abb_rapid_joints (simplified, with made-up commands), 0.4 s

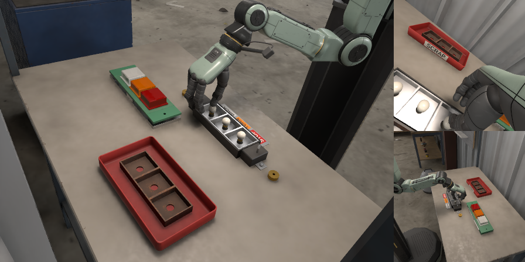R joints 37 -6 117 13 -77 -21, 461 -207 64, -1 0 -100, 97 -26 -1, 27, tips 20 33 148, 31 79 149, 8 79 150, -13 48 79. Torso joints 761. Base. Camera 1071 214 597, -61 -44 -65, -65 75 10
MoveAbsJ [36.7,-6.0,116.9,12.9,-77.0,-20.7], v10, fine, tool0;
g_MoveTo 27.1;
Set_thumb [20.3,33.1,148.1];
Set_index [30.9,79.4,149.4];
Set_middle [7.6,79.2,150.5];
Set_ring [-13.3,48.2,79.4];
Set_torso [761.5];
Set_base [0.0,0.0,0.0];

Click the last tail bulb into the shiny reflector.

MoveAbsJ [38.1,-8.7,120.1,14.1,-76.8,-22.2], v40, fine, tool0;
g_MoveTo 28.1;
Set_thumb [18.3,32.2,149.9];
Set_index [30.9,79.5,149.4];
Set_middle [7.6,79.0,150.4];
Set_ring [-13.3,48.2,79.1];
Set_torso [760.6];
Set_base [0.1,0.0,0.0];
